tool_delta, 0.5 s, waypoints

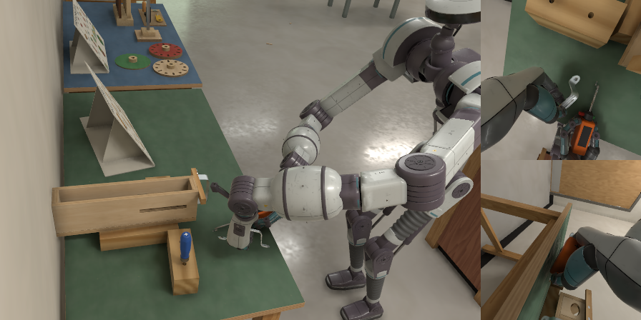R 174 1056 1098, -87 39 -31, 33 -2 -94, 36, tips 26 30 154, 30 87 155, 5 85 154. L 147 1009 988, 33 61 72, 14 -79 60, 2, tips 22 -47 153, 29 -69 155, 6 -69 154. Base. Camera 1888, 8 60 80, 99 -13 0

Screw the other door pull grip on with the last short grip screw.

R504501490500500500485t500528492i499482495m500493497 L500500500500500500498t504476491i500515494m500507496 B500500500
